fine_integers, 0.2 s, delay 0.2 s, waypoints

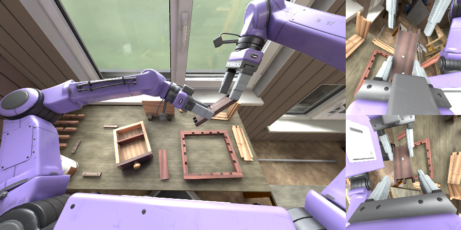R 427 -166 324, -49 20 -85, 87 4 -50, 74. L 391 -100 265, -18 -90 -39, -86 -4 50, 56. Base. Head 3 53. Camera 125 4 584, 61 3 -79, 6 -100 0
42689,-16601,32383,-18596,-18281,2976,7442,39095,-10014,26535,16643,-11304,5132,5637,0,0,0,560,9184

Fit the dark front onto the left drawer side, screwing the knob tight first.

41945,-16283,31001,-18593,-18275,2958,7442,39099,-10020,26546,16726,-11232,5043,4636,-1,0,2,614,9185
